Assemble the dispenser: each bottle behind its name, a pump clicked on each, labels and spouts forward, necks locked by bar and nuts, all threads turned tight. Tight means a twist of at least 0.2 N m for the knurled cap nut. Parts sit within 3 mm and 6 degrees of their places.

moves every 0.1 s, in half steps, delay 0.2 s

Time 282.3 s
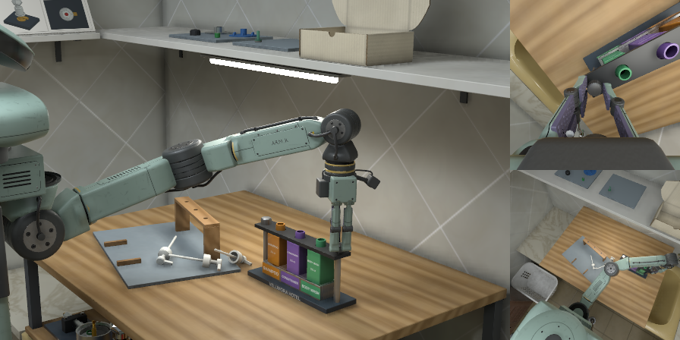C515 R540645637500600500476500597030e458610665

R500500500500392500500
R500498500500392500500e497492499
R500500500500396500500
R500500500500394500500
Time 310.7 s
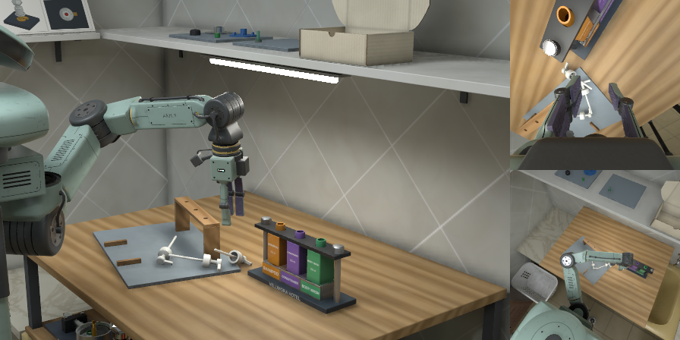C515 R479641673505599512477513404047e399595705

R439530539500432489500e424514512
R438530537500432491500e422500502
R437530535500432491500e421498496
R436532538500430489500e420500492
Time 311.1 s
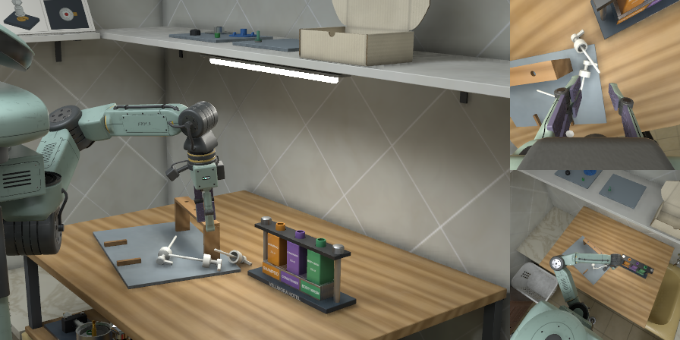C515 R466647681506599514527512404047e382599709

R436532538500430489500e425522499
R438530537500432489500e433538502
R438530537500432491500e432530496
R440528536500434491500e432512485
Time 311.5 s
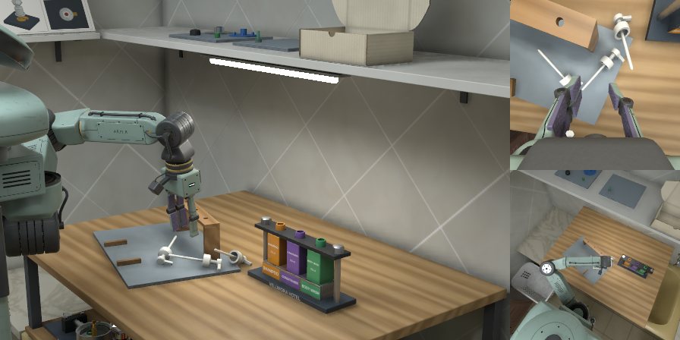C515 R452654689506598517571507430047e365601708

R444526532500440491500
R457520526501454493500
R474512516500472496500
R488506508501486497500
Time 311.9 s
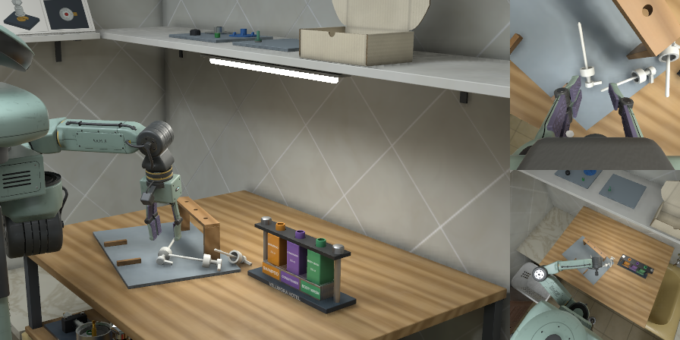C515 R440660696505598520595501470047e351605706

hold
hold
hold
hold
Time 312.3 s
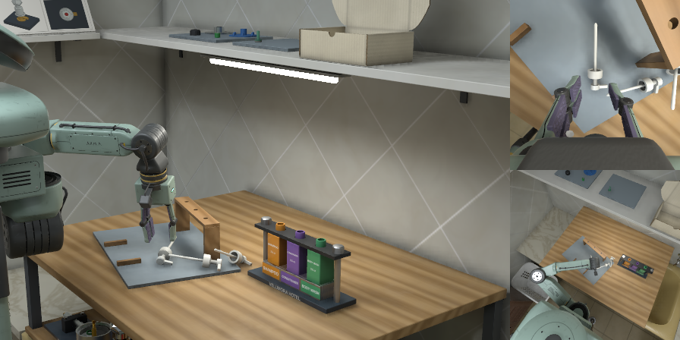C515 R438661698505598521598499479047e346606704

R500508500
R501516502
R502530505
R502540510
R500546511e502516505
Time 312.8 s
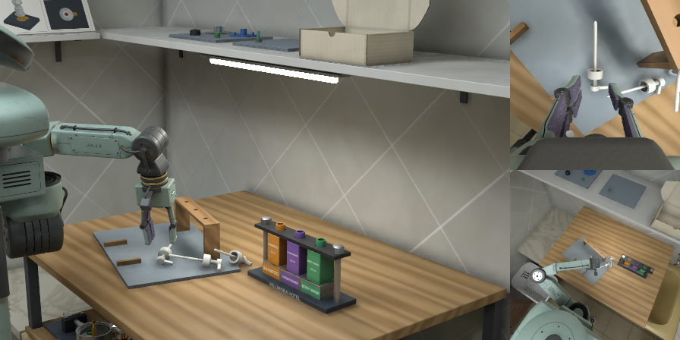C515 R438663698505598521598500479047e347607705

R501544508e502514505
R501534506500500500500
R500522504
R499510503
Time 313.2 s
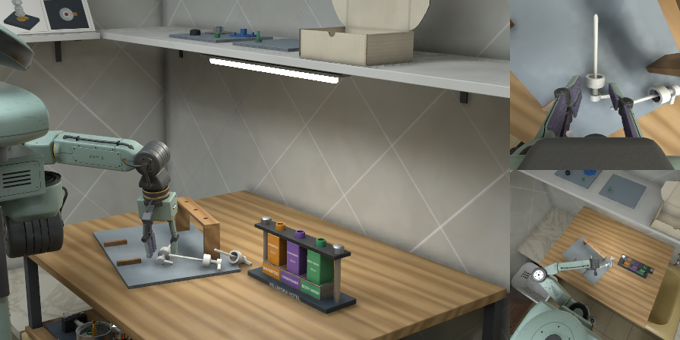C515 R438673700505598521598500479047e347610706

hold
hold
R500500500500500500474
hold
hold
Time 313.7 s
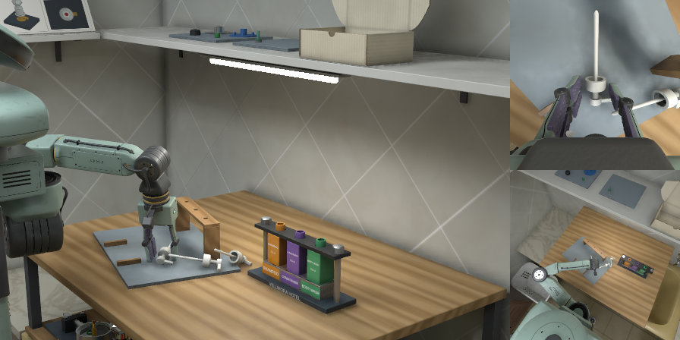C515 R438675700505598520598500479047e347612706

hold
hold
hold
hold
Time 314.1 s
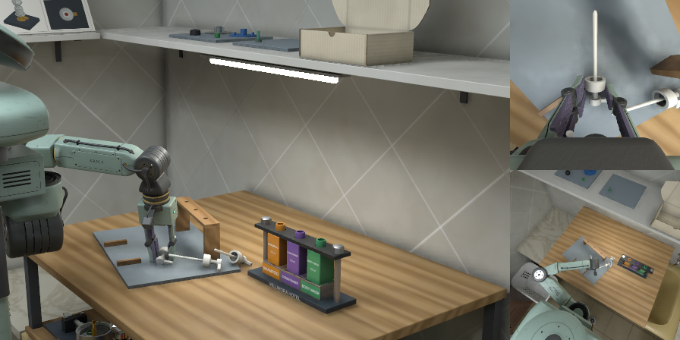C515 R438675700505598520598500479032e347612706

hold
hold
hold
R500490500
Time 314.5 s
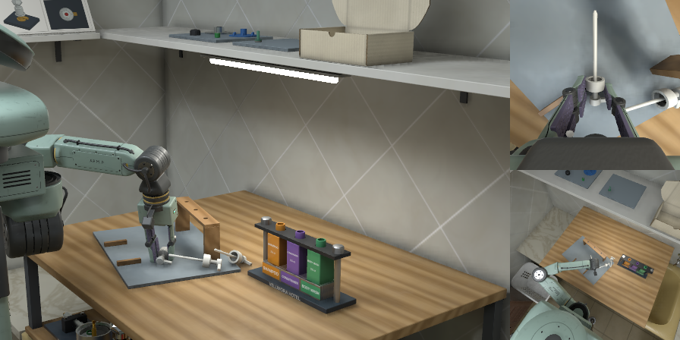C515 R438675700505598520598500479029e347612707

R500476500
R502458499501502502490
R505446498503506503500
R515444495511522506500e520462495
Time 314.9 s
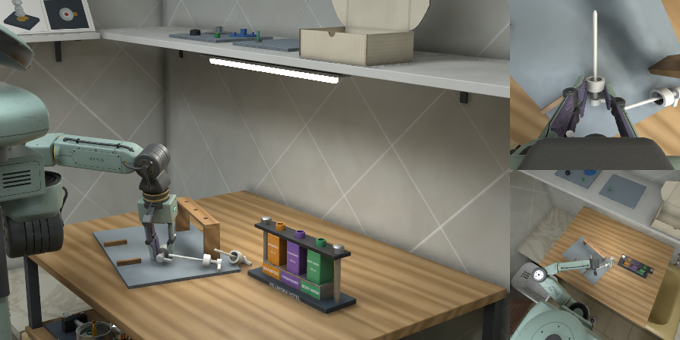C515 R438673700505598521598500478029e347611706

R527450492519538509500e532458499
R538456487526552510500e544460500
R542462486530560513500e547464501
R544462485533564514500e548486509
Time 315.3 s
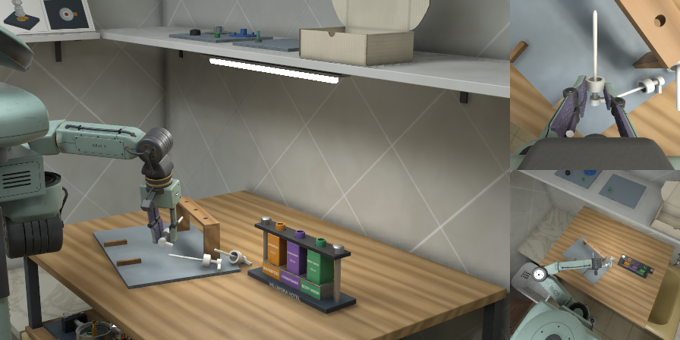C515 R441661699505596528593506464028e351604705

R544464485532562512500e544506515
R546464486532564512500
R544464487534564513500
R545462484534564513500
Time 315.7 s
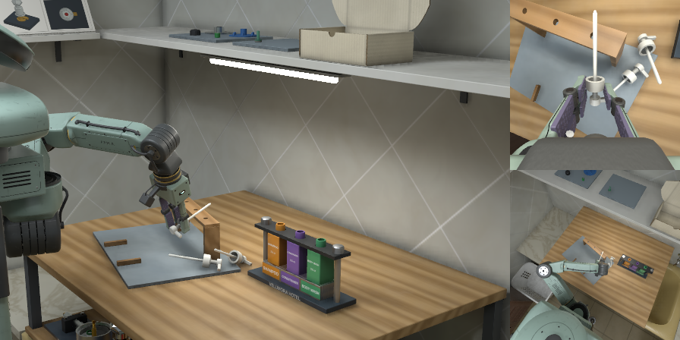C515 R450653696513588545567526430028e361600707

R545462482533562514500e520500504
R545462482533564514500e518518510
R545464484533564514500
R545464484535560515500
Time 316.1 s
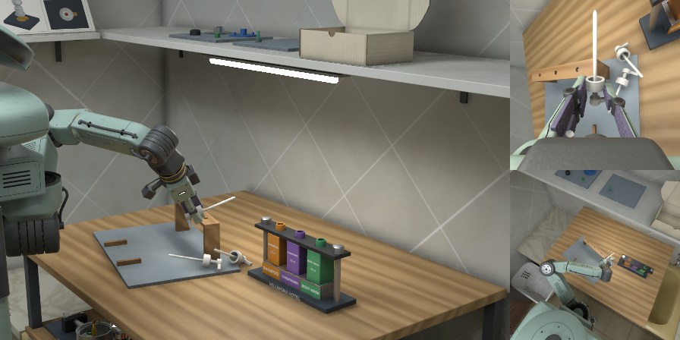C515 R460645693528578556526550418028e367598707

R546464481538558516500e521512508
R545468482540552519500e529506507
R545472484543548522500e541500503
R545472484548542524500e549488497
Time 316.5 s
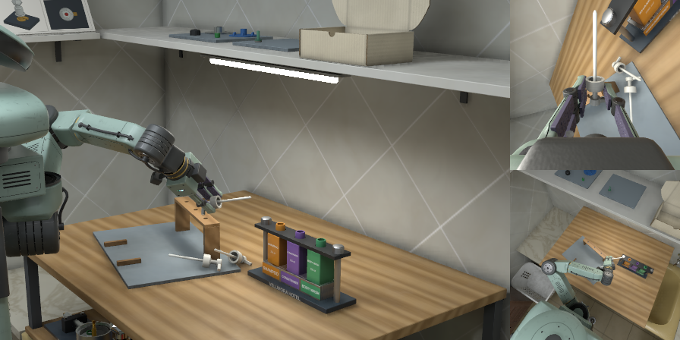C515 R470637689546567558484571431028e370600708

R545474484554538526500e560488497
R545474484559532528500e568480491
R543476483559530528500e568486491
R545476482561528527500e566492490
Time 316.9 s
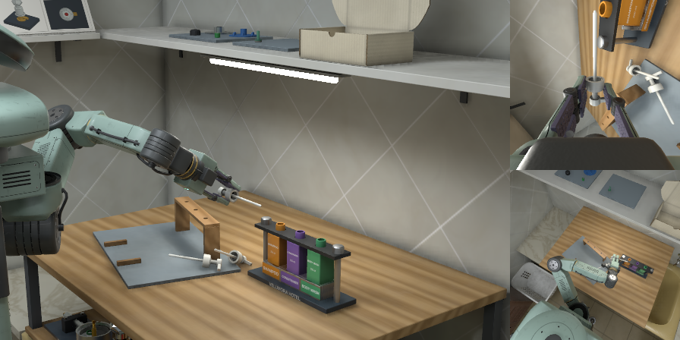C515 R480631685555555563453583469028e380598709

R545476484561528527500e556490488
R546476481563528528500e551498492
R545476482561528527500e541506494
R545478482561528527500e532504494
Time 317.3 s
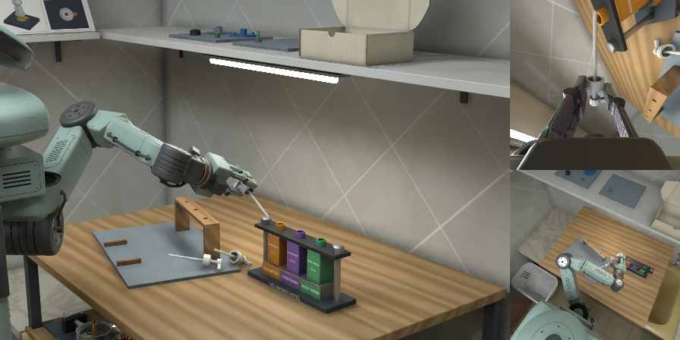C515 R489626682560536572435574517028e394596706

R545478482561530527500e522510499
R544478480561530527500e516522506
R544480480558528526500e511530510
R539486485552524523500e505532511
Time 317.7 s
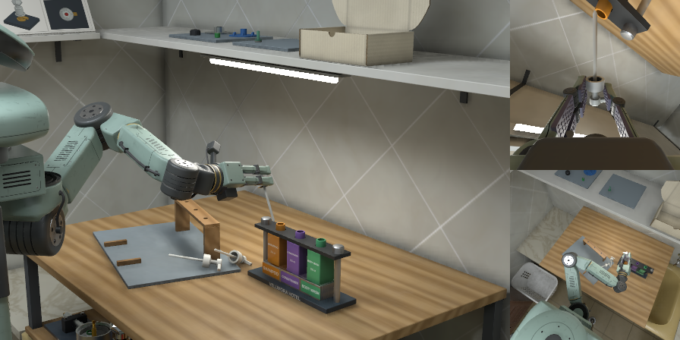C515 R499621678569517570430542558028e401597705

R530496489541518519500e501532513
R516504493525512511500e500524509
R505510498e500514504
R500508500
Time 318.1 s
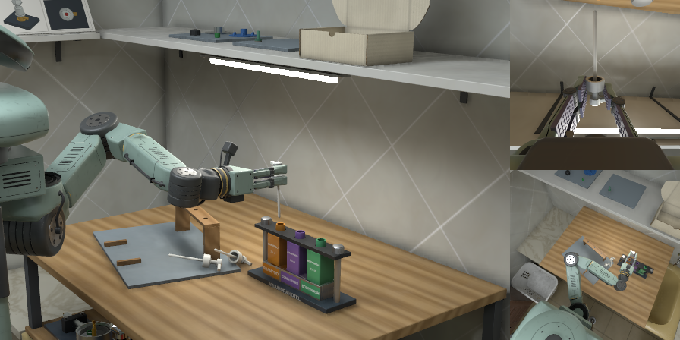C515 R507618674579504561438504579028e403603707

hold
hold
hold
hold
R500504500
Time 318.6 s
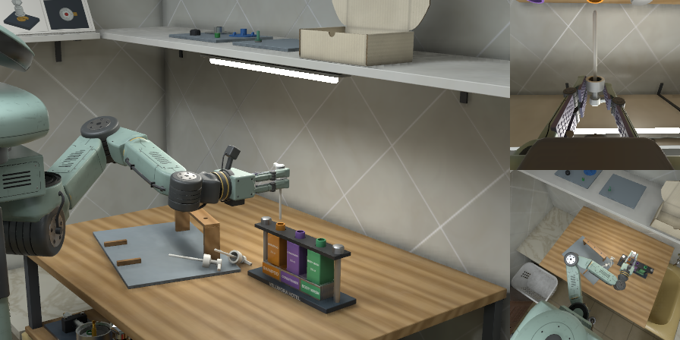C515 R508620674580503560440500580028e403605708

R500510500501500502500
R502518499
R502528499
R500538500
R500544500
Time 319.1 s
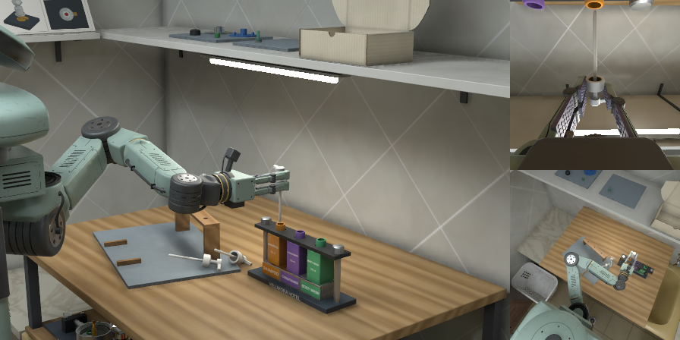C515 R508622674580504560440499580028e404606708

R500550500
R500556500498500501500
R500556500
R499550498
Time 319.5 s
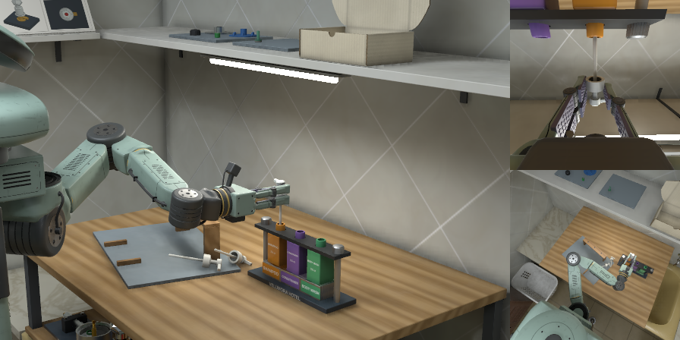C515 R508631674580503560440499580028e406610708

R499538498
R500524500
R499510503
hold
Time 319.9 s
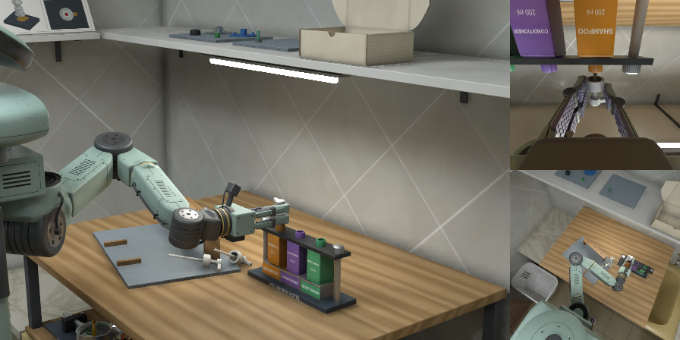C515 R508641674580504560440500580028e409615709

R500500500
hold
hold
R500502500
hold
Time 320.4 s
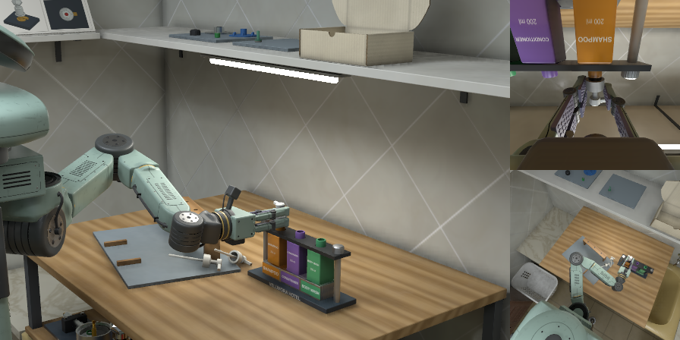C515 R508643674580504560440500580028e409616709

R500504500
R500508500
R500510500
R500508500
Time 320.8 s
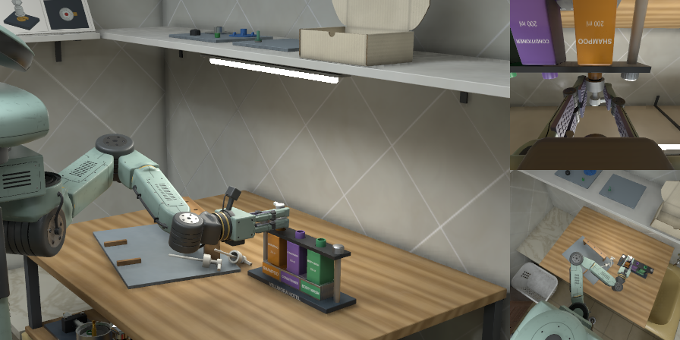C515 R508643674580504560440500580028e409616709

R500510500
R500512500
R500500500500500500500
R500490500500500500500
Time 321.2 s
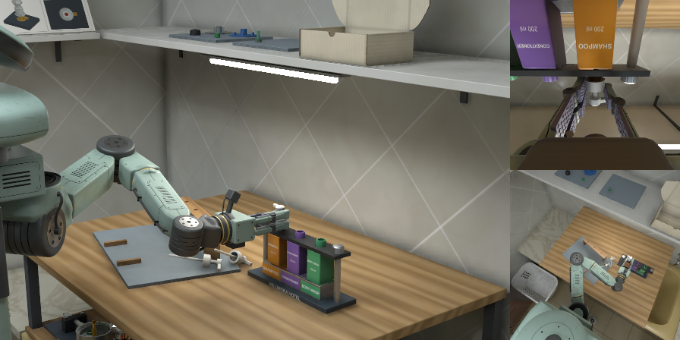C515 R508645674580504560440500580029e410617709

hold
R500500500500500500500
hold
hold
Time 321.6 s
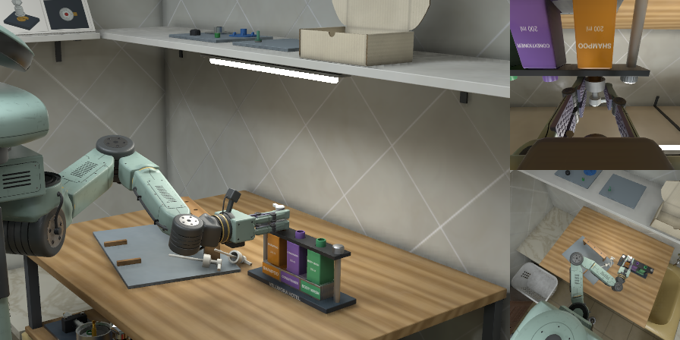C515 R508644674580504560440500580030e410617709

R500498500
hold
R500500500
R500504500
R500506500
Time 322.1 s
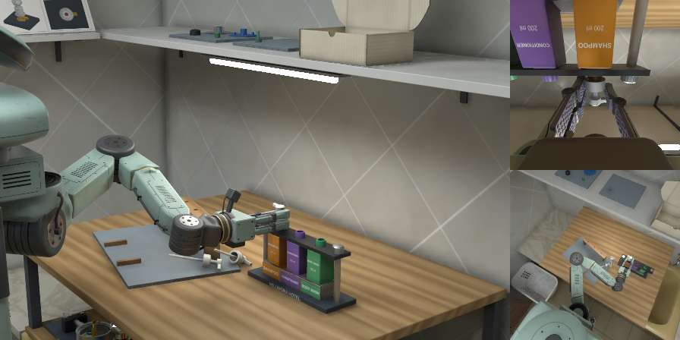C515 R508644674580504560440500580031e410617709

R500508500
R500508500
R500506500
hold
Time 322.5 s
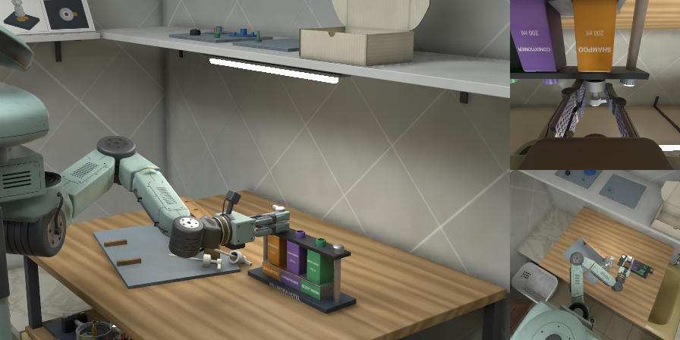C515 R508645674580504560440500580031e410618709

R499502498
hold
R500500500
hold
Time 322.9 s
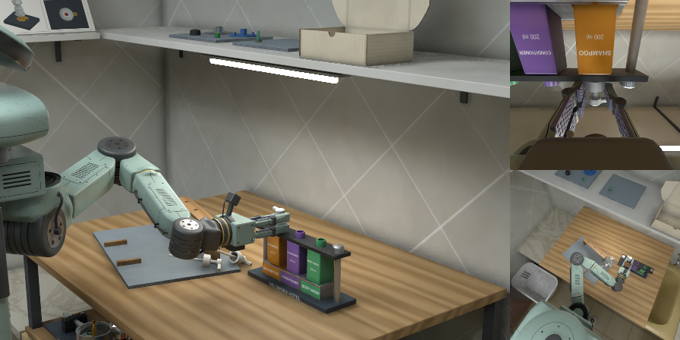C515 R508646674580504560440500580031e410618709

R500500500501500502511
hold
R500500500500500500500
hold
hold
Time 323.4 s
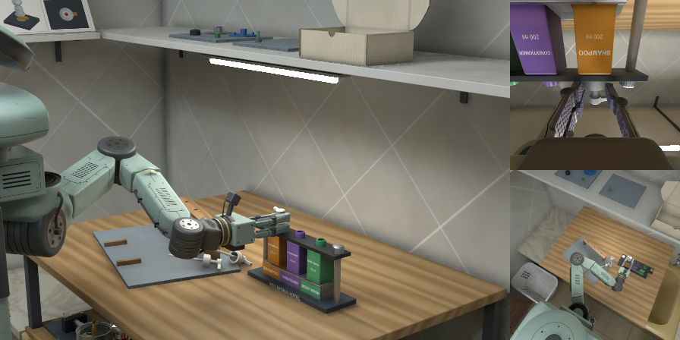C515 R508646674580504560440499580037e410618709

R494498496
R486492489
R474484481497500499500
R463478477493498499505
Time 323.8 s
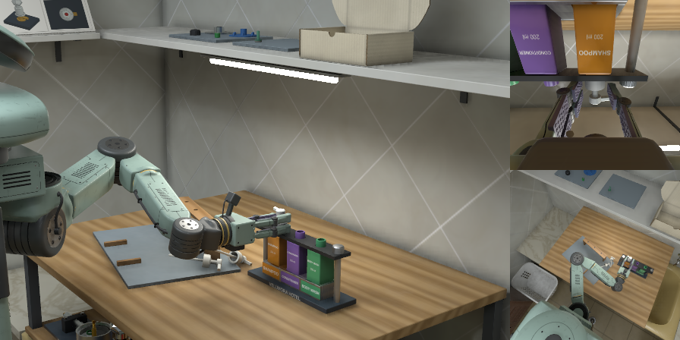C515 R507646674580504560440500580042e410618709

R467476484474496496500
R477478502453494493500
R487482519437488491500
R491484524431486489500
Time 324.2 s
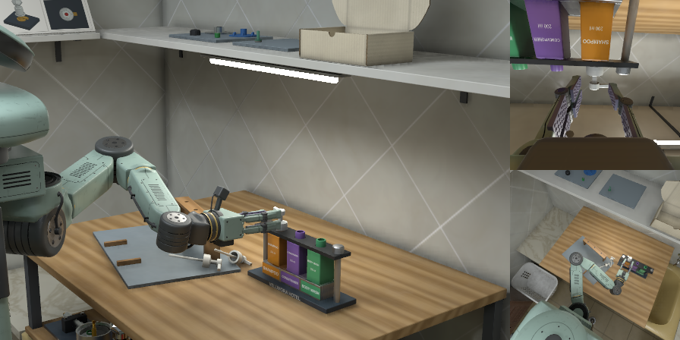C515 R501642670580508560439507579047e409618710

R494486527431480489500
R493488529433474488500e503544501
R493494527439468490500e505494498
R491496528441462491500e501456497
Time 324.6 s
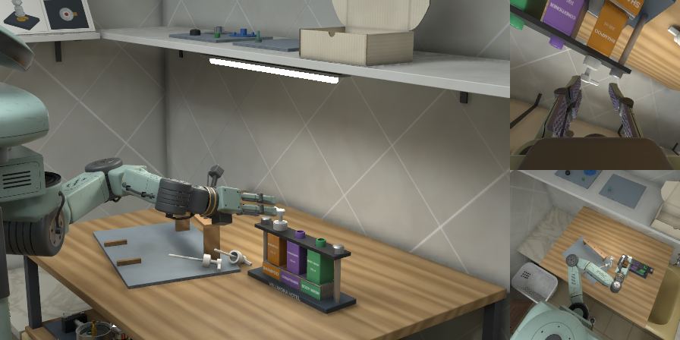C515 R499638674574532558434547559047e403633713

R491496528445456494500e500432496
R491498528446452496500e493420494
R491502528444448497500e488408488
R491502528445446499500e484406483
